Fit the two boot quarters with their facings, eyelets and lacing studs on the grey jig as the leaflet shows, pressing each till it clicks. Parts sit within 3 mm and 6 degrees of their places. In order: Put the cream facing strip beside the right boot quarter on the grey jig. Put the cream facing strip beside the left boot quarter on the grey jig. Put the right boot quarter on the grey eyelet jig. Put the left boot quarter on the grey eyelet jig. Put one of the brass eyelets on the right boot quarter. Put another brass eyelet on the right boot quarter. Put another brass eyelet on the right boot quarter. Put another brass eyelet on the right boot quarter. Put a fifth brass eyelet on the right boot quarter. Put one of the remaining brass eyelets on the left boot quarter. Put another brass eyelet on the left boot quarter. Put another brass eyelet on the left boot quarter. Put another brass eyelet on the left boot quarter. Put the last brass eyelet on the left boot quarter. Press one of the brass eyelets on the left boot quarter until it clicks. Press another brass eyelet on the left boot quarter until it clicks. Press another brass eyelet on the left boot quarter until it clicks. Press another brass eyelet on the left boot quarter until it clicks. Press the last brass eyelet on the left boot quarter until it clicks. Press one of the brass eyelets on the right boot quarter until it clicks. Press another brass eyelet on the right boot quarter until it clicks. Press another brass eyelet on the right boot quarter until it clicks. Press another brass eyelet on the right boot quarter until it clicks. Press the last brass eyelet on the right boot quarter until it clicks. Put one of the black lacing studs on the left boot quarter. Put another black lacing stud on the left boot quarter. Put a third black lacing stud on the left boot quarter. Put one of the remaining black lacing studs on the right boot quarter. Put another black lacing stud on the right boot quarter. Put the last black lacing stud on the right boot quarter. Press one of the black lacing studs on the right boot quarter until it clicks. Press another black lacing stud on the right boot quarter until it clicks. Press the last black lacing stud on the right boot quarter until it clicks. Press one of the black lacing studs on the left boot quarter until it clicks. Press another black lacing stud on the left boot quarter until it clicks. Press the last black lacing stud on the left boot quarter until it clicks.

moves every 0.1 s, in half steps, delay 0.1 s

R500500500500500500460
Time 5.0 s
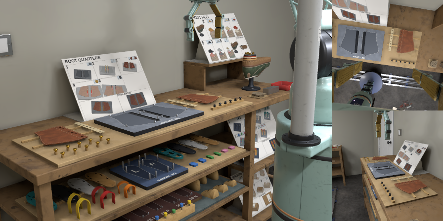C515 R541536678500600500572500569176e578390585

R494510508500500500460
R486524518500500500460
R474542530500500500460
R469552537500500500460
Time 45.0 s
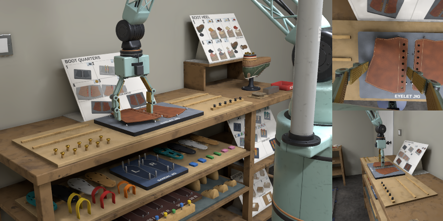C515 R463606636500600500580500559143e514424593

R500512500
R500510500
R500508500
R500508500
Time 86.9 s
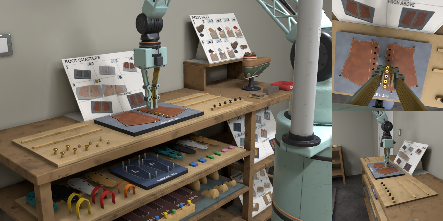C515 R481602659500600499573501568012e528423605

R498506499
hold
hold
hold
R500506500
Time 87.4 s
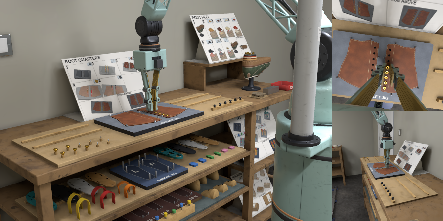C515 R481603659500600500573500568012e527424606

R500510500
R500510500
R500508500
hold
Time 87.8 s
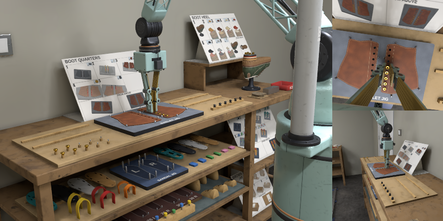C515 R481605659500600500573500568012e526425606

hold
hold
hold
R500500500500500500510
R500500500500500500507
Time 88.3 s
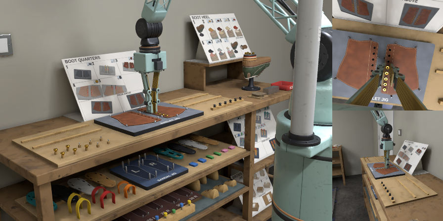C515 R481606659500600500573500568012e526425607

hold
hold
hold
hold
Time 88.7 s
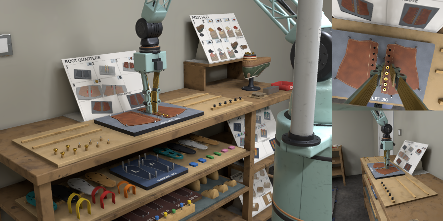C515 R481606659500600500573500568020e526425607

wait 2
R500484500500500500505
R498466495
R486456472
R471458446
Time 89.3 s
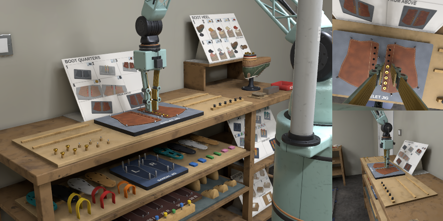C515 R481602659500600500573500568025e527423605

R459468419
R453476408
R448486403
R449490401
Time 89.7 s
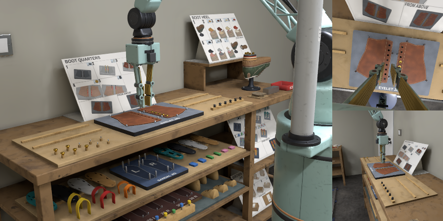C515 R473595643500600501573499568025e524416593

R450492400
R450496400
R447498401
R449498401
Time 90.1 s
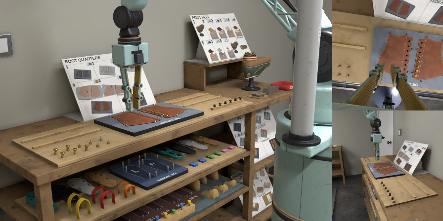C515 R462593621501600502573498568025e517413579

R450500400
R450502400
R447504401
R447506401
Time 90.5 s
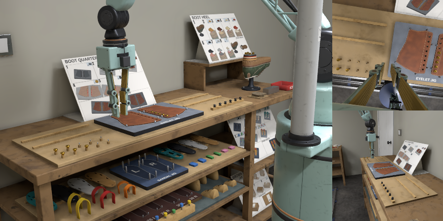C515 R451593599501600502573498568025e511412566

R449508401
R448512403
R447514401
R450518404
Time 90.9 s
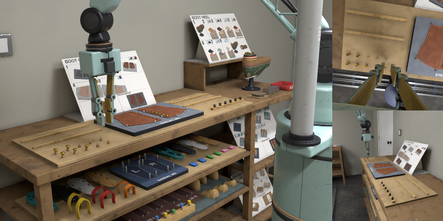C515 R440594578501600502573498568025e503413553

R457526414
R463536429
R476542459
R489542484
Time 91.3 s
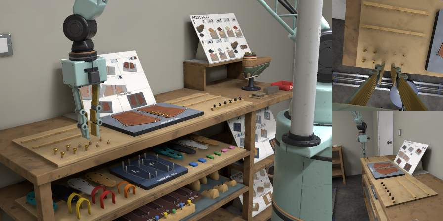C515 R430600559501600502573498568025e495418542

R498532499
R502518501497500503500
R502508501
hold
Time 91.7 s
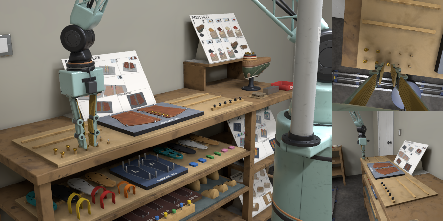C515 R429606557500600500573499568025e490422542

hold
hold
R499500502500500500482
hold
